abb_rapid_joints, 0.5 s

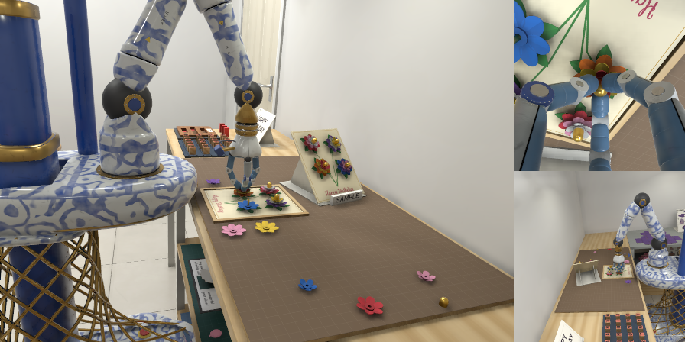R joints -19 19 -21 140 18 23 -103, 355 -3 46, 1 0 -100, 7 100 0, 7, tips 0 -10 145, 10 6 145, -11 7 145. Torso joints 511. Base. Camera 108 -894 402, 29 90 -32, 96 -28 7
MoveAbsJ [-19.1,18.8,-21.5,139.8,17.5,23.3,-103.4], vmax, fine, tool0;
g_MoveTo 6.8;
Set_thumb [0.0,-9.8,144.8];
Set_index [10.1,5.6,144.9];
Set_middle [-10.7,7.1,144.8];
Set_torso [511.1];
Set_base [0.0,0.0,0.0];

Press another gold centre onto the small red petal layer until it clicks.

MoveAbsJ [-20.3,17.4,-22.6,139.6,15.7,25.2,-101.6], vmax, fine, tool0;
g_MoveTo 0.0;
Set_thumb [0.0,-3.6,141.6];
Set_index [1.4,0.5,140.5];
Set_middle [-1.7,1.7,140.3];
Set_base [-0.1,0.0,0.0];
